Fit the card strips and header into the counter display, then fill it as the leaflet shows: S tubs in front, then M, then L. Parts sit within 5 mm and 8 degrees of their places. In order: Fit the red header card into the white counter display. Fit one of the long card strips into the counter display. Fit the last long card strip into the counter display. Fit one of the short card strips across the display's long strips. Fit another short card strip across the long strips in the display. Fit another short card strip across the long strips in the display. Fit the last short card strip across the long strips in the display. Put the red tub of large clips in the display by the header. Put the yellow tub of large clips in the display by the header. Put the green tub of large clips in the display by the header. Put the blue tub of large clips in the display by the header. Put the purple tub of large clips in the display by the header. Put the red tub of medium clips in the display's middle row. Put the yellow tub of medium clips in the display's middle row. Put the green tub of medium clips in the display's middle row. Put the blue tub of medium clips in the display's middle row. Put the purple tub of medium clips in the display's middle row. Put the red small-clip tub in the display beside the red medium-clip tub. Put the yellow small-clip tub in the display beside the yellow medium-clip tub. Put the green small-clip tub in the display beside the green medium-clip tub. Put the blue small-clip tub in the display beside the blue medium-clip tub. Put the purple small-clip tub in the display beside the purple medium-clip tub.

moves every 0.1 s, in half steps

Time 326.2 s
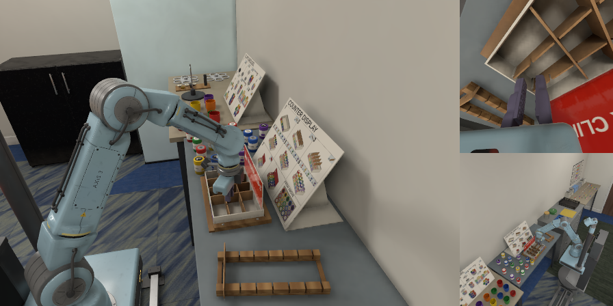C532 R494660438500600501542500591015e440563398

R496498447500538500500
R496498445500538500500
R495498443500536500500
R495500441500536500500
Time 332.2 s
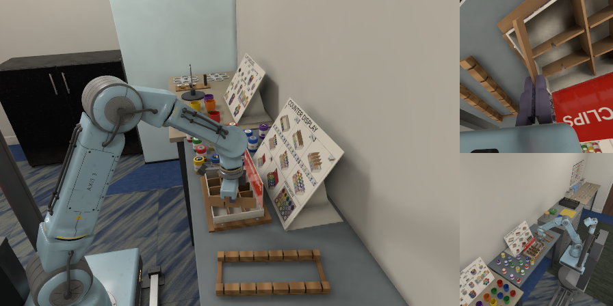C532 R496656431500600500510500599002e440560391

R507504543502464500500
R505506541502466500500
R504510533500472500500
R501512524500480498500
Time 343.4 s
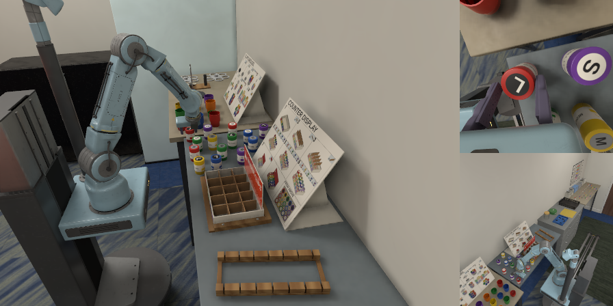C532 R452666567493591542599500516053e414559512

R500500500500500500460
hold
hold
R500500500500500500460
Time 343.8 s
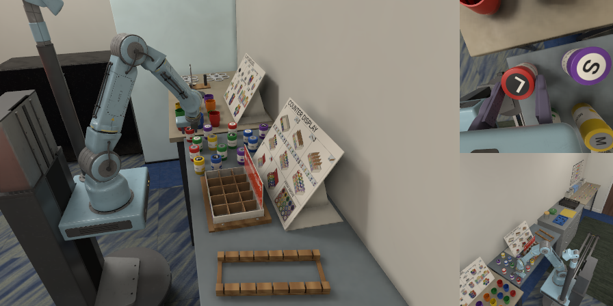C532 R452666567493591542599500516043e414559512

R500500500500500500460
R500500500500500500490
R502488500500502500490
R508468499500504500490
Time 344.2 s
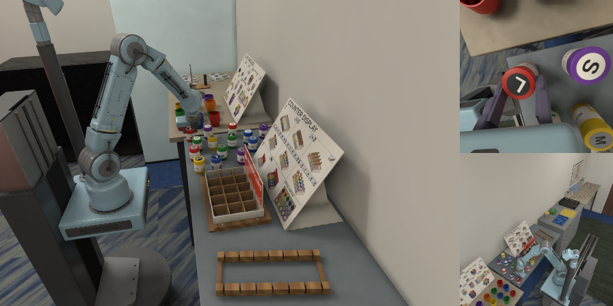C532 R452666567493591541599500516042e413559511

R519444490500510500500
R533428476500518500500
R541426457502524500500
R547440439500528500500
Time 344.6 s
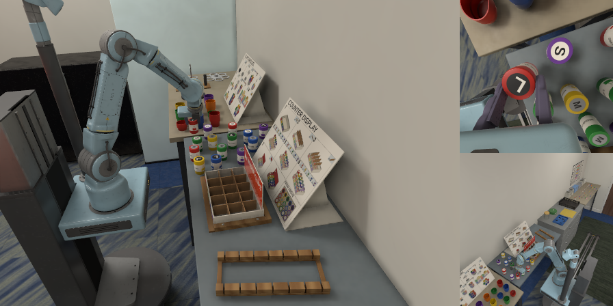C532 R457653564497591542600500506042e407554505

R553452426500530500500
R550468419500530500500
R549478411500530502500
R549484409500530500500
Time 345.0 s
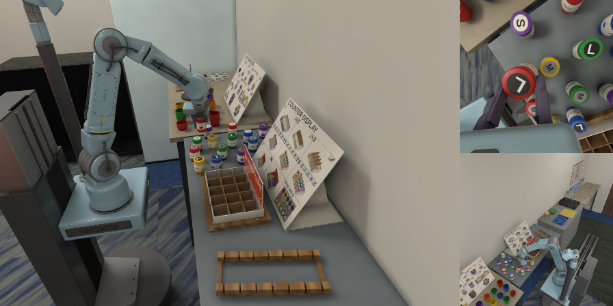C532 R470644545507591542598501481042e404551496

R549490407500530500500
R547496405500530500500
R545498407500528500500
R545500407500528500500
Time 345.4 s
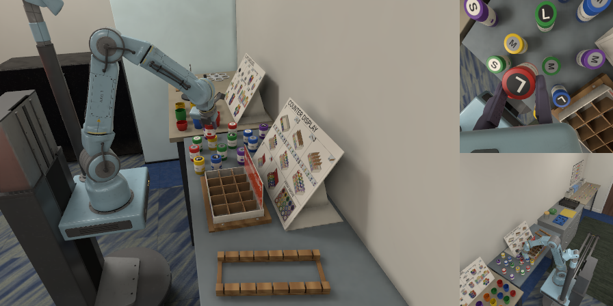C532 R480642524516590539592501460042e405551491

R547502407500528500500
R547504409498526500500
R545504409498524500500
R545506407500524500500
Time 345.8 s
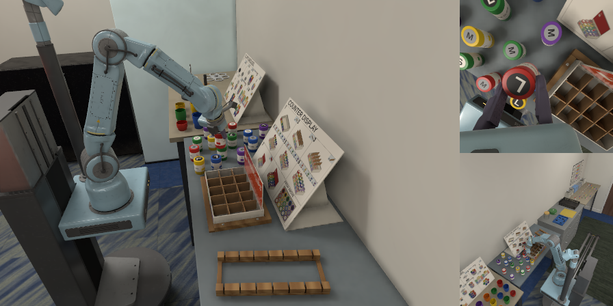C532 R491643504524591535582501442042e410552489

R547508409500522500500
R547512411500520500500
R542514420500516500500
R533514441
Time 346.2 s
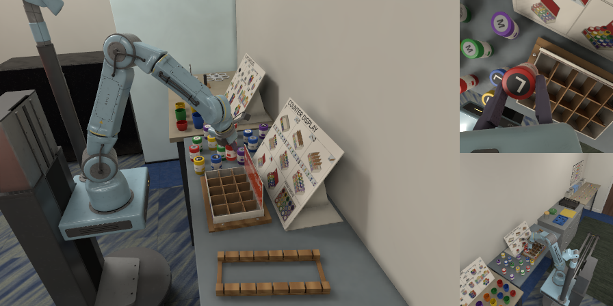C532 R501645485528591532572502431042e420555486

R520512464500504500500
R508506483
hold
hold
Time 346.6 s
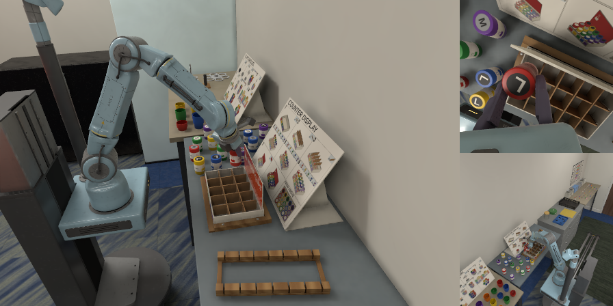C532 R503647480529591531571502430042e423557485

hold
R508516503498500500500
R514534504
R514542504498498500500
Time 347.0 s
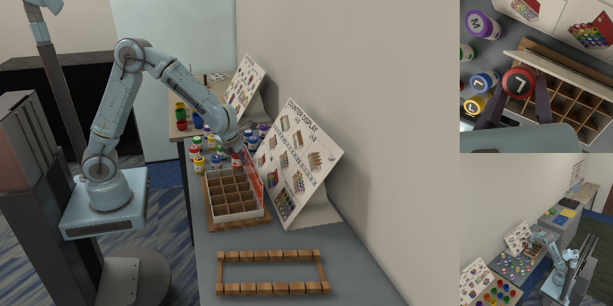C532 R505652481529591530571501430042e426558486

R508538503
R504536502
R502536500
R500536500
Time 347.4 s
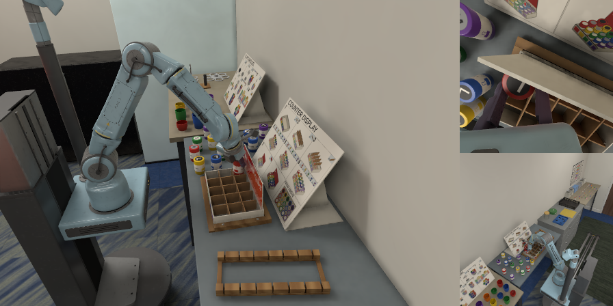C532 R506659481529591530572500430042e431561486

R500536500
R500530500
R500522498
hold
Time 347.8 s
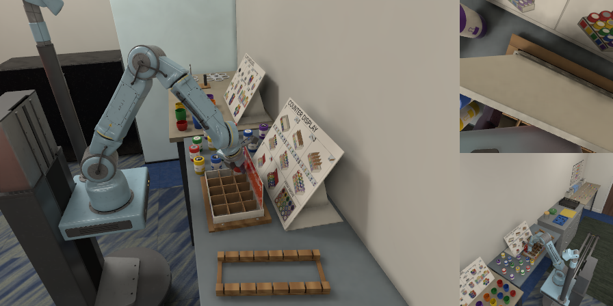C532 R506666481529591530572500430042e435564486

hold
hold
R500500502500500500511
hold
R500500500
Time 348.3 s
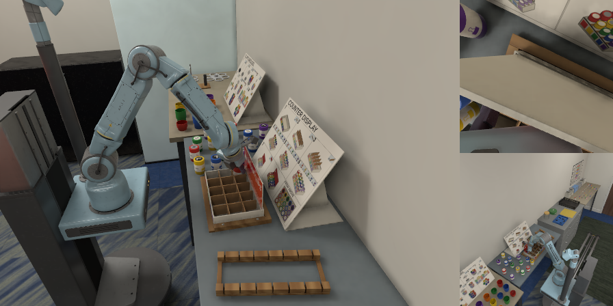C532 R506665481529591530572500430050e435564486

hold
R500490498
R502472498
R494454501500492500500
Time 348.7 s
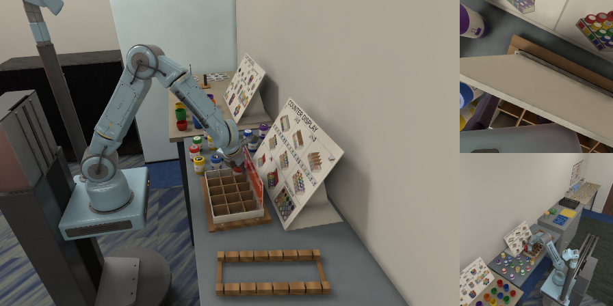C532 R506663481529591530572501430053e434563486

R481442510500478500500
R459452521500468500500
R438472531500464500500
R423492537500462500500
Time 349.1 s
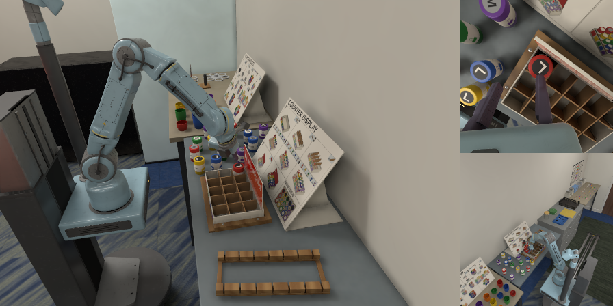C532 R498653485522591535585500447053e424557484

R415504542502462500500
R408510546502462500500
R406514545500462502500
R417518541500468502500
